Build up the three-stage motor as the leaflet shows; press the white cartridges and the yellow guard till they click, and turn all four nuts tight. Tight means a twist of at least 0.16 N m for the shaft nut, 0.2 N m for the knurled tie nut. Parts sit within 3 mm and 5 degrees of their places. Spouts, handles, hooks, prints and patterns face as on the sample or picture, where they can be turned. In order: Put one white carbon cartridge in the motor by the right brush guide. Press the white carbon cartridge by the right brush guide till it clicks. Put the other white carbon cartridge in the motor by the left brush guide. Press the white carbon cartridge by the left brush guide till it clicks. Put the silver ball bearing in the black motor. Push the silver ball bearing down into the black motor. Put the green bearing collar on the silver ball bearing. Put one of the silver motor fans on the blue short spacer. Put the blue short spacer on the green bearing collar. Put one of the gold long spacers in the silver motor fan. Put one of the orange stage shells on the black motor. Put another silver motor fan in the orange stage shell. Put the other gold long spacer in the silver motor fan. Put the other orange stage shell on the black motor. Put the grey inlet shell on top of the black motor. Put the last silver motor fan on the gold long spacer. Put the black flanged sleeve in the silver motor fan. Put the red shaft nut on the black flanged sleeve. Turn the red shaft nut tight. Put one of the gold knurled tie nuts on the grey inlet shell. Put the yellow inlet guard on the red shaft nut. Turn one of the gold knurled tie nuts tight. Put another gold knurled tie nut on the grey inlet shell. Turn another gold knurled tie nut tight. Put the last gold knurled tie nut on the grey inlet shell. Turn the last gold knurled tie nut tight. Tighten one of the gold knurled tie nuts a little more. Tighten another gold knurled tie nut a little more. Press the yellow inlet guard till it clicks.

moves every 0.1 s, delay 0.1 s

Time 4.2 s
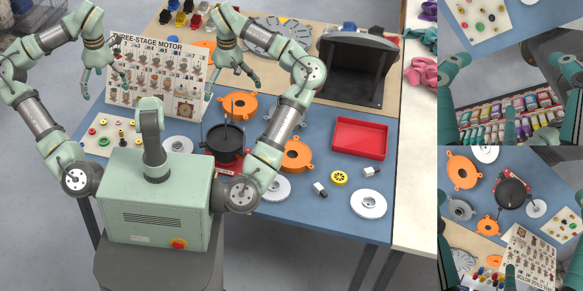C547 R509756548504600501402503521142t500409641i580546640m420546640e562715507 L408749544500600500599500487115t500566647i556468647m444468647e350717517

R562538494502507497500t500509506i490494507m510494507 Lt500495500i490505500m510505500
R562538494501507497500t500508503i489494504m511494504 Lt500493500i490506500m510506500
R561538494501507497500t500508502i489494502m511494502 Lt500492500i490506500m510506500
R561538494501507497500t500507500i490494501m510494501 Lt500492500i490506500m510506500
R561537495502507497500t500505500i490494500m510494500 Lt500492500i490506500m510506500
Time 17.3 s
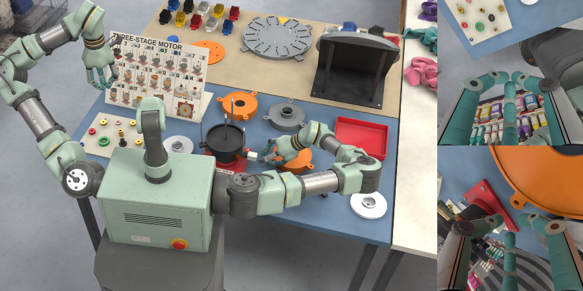C547 R540839546436574519512534407022t500482647i517510647m483510647e600773471 L409749543500600500599500487005t500511647i509495646m491495646e350717517

R494499500500500500500t500516492i480488488m520489488
R490499502499501500500t500503500i496498500m504498500
R487499502m499500502
R487498503m497502504
R487498502t500506497i492496496m507496496
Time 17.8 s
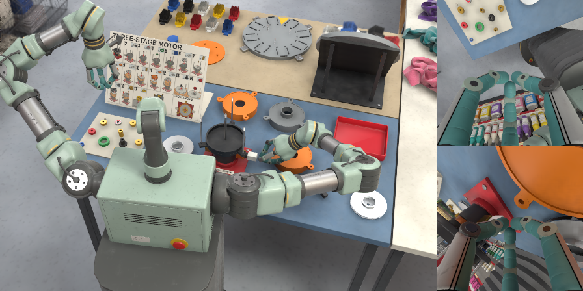C547 R537839546436574519511533406005t500489646i509505646m491505645e600773472 L409749543500600500599500487005t500511647i509495646m491495646e350717516

R487497503t500500501i501500500m500500501
R486497503t500498501i502501501
R484497503t500495503e496498512
R481497504t500493504m497500502
R478496504t500491504m496499502
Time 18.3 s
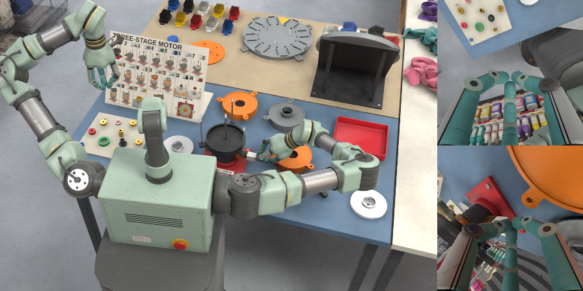C547 R534839547436575519510533406001t500494644i510506646m494507645e599772475 L410749543500600500599500487005t500511647i509495646m491495646e350717517

R476496504t500490505m495499502
R478496504t500489505m494499502
Rt500487506m493498503
Rt500485507m492498503
Rt500483508m491497504
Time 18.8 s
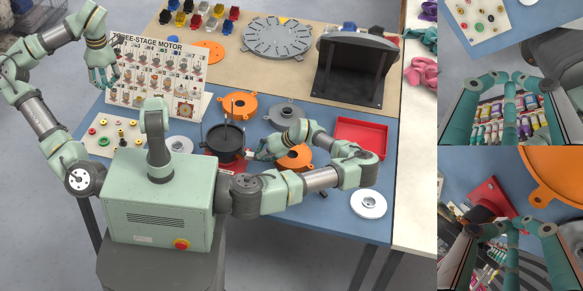C547 R532839548437575519510533406001t500496642i510506647m495509645e598772477 L410749543500600500599500486005t500511647i509495646m491495646e350718517

Rt500482509m490497504
Rt500480509
Rt500478510m488497505
R484496500t500474510i501500500m486497505
R493497497t500472510m485497505
R504492494t500470510m483497505
